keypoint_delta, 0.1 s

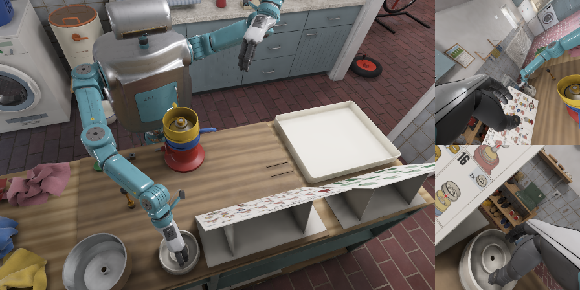R -98 890 248, 0 100 0, 45 0 -89, 79, tips 15 0 125, 24 94 126, 7 94 126. L 112 452 677, -7 98 -16, 41 18 90, 37, tips 15 -21 124, 24 -73 125, 7 -73 125. Base. Camera 1767, 3 79 61, 100 -4 0

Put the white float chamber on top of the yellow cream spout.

R501521500502500497498500505t500500500i500499500m500499500 L500500500498499496502501504t500500500i500500500m500501500 B500500500
